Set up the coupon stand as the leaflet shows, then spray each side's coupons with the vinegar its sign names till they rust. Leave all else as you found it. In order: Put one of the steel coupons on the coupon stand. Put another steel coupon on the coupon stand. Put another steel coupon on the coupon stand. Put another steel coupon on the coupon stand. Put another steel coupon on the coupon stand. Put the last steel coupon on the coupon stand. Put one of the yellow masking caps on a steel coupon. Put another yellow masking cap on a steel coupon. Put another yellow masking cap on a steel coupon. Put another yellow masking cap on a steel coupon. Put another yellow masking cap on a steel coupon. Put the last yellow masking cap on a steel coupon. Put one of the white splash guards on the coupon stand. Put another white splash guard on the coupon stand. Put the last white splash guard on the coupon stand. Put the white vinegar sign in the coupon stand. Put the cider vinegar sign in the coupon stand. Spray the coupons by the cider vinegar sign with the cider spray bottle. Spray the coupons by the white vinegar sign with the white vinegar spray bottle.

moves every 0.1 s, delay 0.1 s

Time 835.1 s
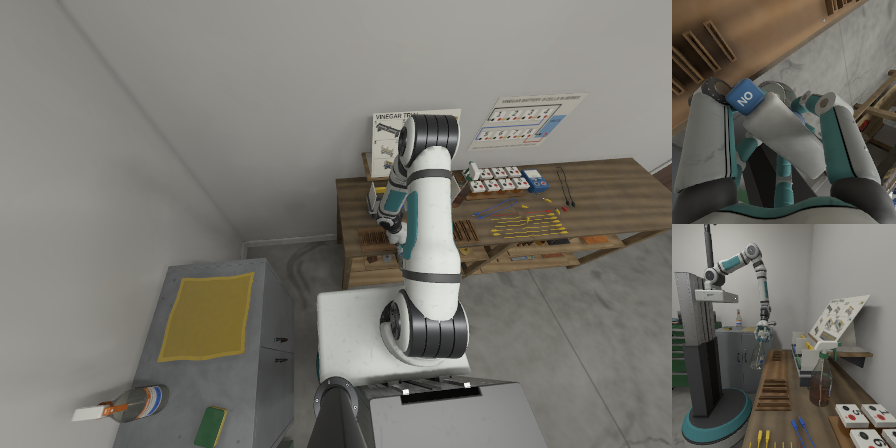C558 R580729362551586497519485403040t500456644i526491646m514519643r490514644l483493644e548576342 E495558

R501486497502500501500t500508498i470511481m496486494r510488491l518509488
R501474494504501503500t500504499i474510484m499489496r508492494l514508491
R502461491505501504500t500504499i476509486m500491498r506494496l512507493
R502452490506502504500t500504499i478508488m501492499r505496497l509506495
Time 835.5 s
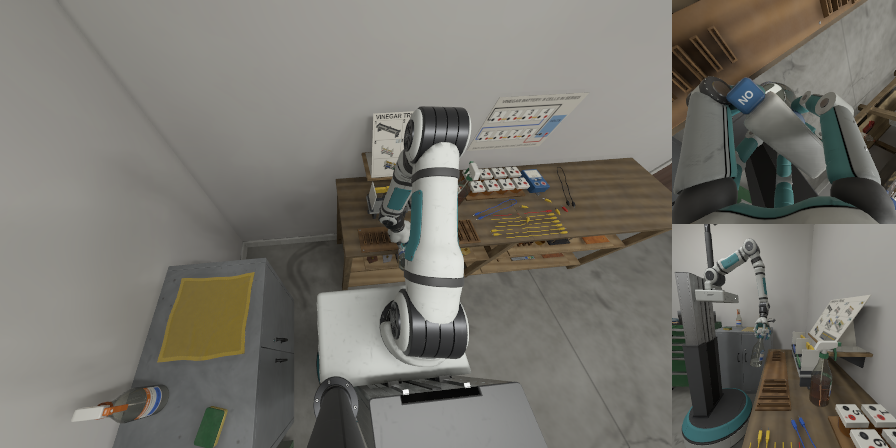C558 R580722361548587500519490402044t500452645i527492646m515520644r490514645l483494644e548570338 E495558

R502449490507502505500i480507489m501493498r504496497l507505496
R501449490507502505500t500506499i481506490m501493498r504496498l506504497
R499449492507502505500t500506499m501494498
R493452498507502505500i482505491r503496498l505502498
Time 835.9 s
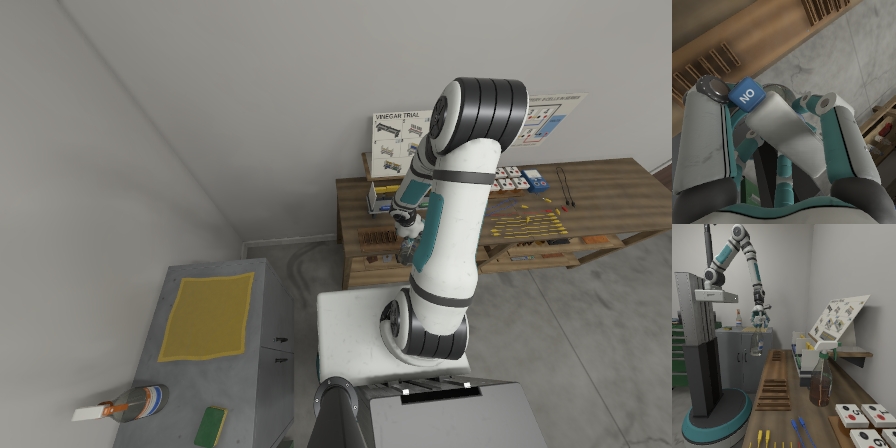C558 R580700358542590509517502401049t500448646i527492647m515522644r489516645l483495645e550550321 E495558

R482459507506503504500m502494499
R472469517504503504500t500507499i483505492m502495499r503496498l504501498
R464482525502503503500
R462492530500503503500
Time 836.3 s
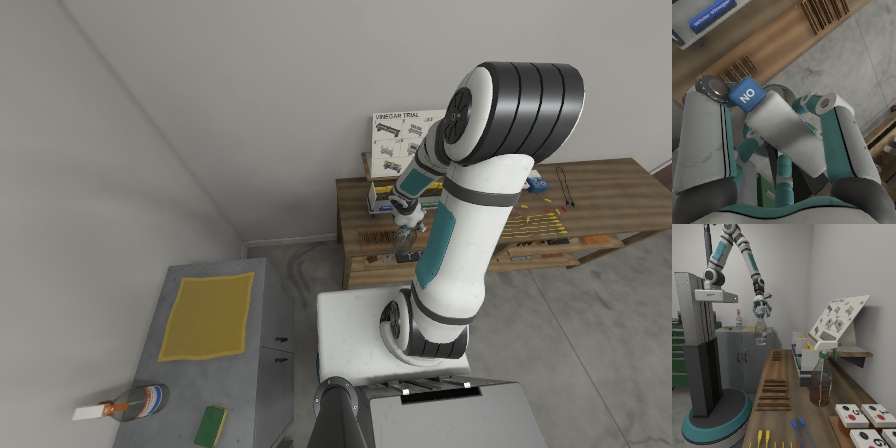C558 R571685363536592515513511401050t500447646i527492647m516522645r489516645l483495645e547539305 E495558

R461498531499502502500t500507499r502497498
R462499531500502502500i483504492
R462499530500502501500l504500498
R464498532500502500500
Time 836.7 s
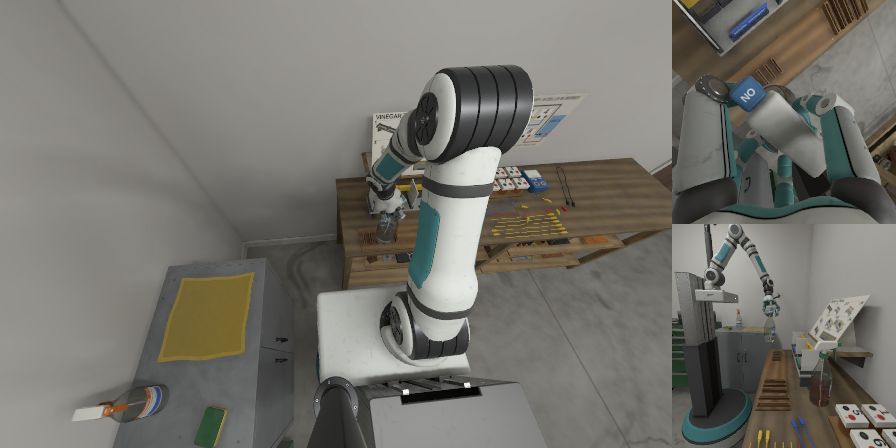C558 R555684376535593513509510401051t500447646i527492647m516522645r489516645l483495645e540542309 E495558

R467498535
R471498539501502501500
R475499542
R480499544500502500500
